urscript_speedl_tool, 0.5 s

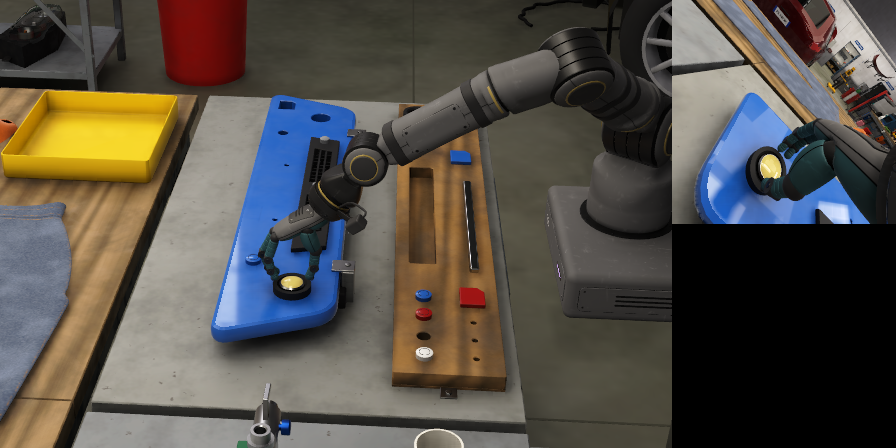R -51 907 1412, 0 100 0, -100 0 6, 39, tips 13 14 104, 17 65 106, 3 65 105. Base. Camera 969, 1 50 86, 100 -2 0

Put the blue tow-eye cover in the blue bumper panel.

speedl(in_tool([-0.112, -0.057, -0.015, 0.00, 0.00, 0.00]), a=5)
rq_move(94)
set_thumb([0.000, -0.010, 0.000])
set_index([0.000, 0.011, 0.001])
set_middle([0.000, 0.011, 0.000])
set_base([0.000, 0.000, 0.000])
